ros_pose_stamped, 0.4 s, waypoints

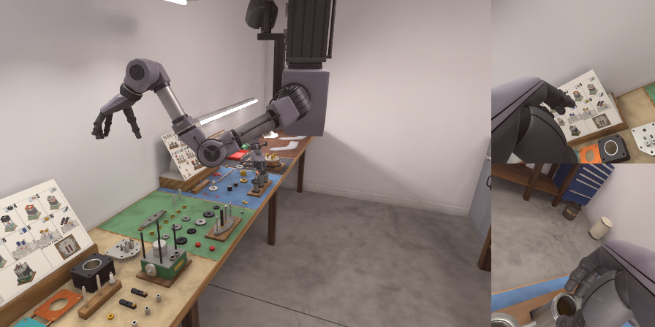R 195 -398 933, -1 0 -100, -43 90 1, 31, tips 15 23 124, 22 68 125, 5 70 125, -12 43 56, -28 40 50. L 593 425 1370, 0 0 -100, -100 0 0, 96, tips 15 12 123, 26 -105 124, 5 -106 125, -16 -106 122, -40 -102 103. Base. Camera 76 1305 1618, 12 -93 -35, -99 -13 0
right_pose: {position: {x: 0.1953, y: -0.3975, z: 0.9328}, orientation: {x: 0.219, y: -0.976, z: -0.003, w: 0.002}}
right_gripper: {position: 0.0311}
right_thumb: {thumb_x: 0.0145, thumb_y: 0.0229, thumb_z: 0.1240}
right_index: {index_x: 0.0224, index_y: 0.0681, index_z: 0.1251}
right_middle: {middle_x: 0.0050, middle_y: 0.0699, middle_z: 0.1249}
right_ring: {ring_x: -0.0118, ring_y: 0.0427, ring_z: 0.0557}
right_little: {little_x: -0.0278, little_y: 0.0404, little_z: 0.0505}
left_pose: {position: {x: 0.5925, y: 0.4245, z: 1.3700}, orientation: {x: -0.707, y: 0.707, z: 0.000, w: 0.000}}
left_gripper: {position: 0.0960}
left_thumb: {thumb_x: 0.0150, thumb_y: 0.0120, thumb_z: 0.1231}
left_index: {index_x: 0.0259, index_y: -0.1054, index_z: 0.1244}
left_middle: {middle_x: 0.0050, middle_y: -0.1062, middle_z: 0.1253}
left_ring: {ring_x: -0.0161, ring_y: -0.1063, ring_z: 0.1217}
left_little: {little_x: -0.0397, little_y: -0.1020, little_z: 0.1032}
base: {forward: 0.0000, left: 0.0000, turn_left: 0.000}

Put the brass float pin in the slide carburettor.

right_pose: {position: {x: 0.1956, y: -0.3977, z: 0.9614}, orientation: {x: 0.219, y: -0.976, z: -0.002, w: 0.002}}
right_gripper: {position: 0.0301}
right_thumb: {thumb_x: 0.0146, thumb_y: 0.0244, thumb_z: 0.1240}
right_index: {index_x: 0.0229, index_y: 0.0683, index_z: 0.1251}
right_middle: {middle_x: 0.0050, middle_y: 0.0698, middle_z: 0.1250}
right_ring: {ring_x: -0.0115, ring_y: 0.0400, ring_z: 0.0655}
right_little: {little_x: -0.0275, little_y: 0.0382, little_z: 0.0582}
base: {forward: -0.0001, left: -0.0001, turn_left: 0.000}
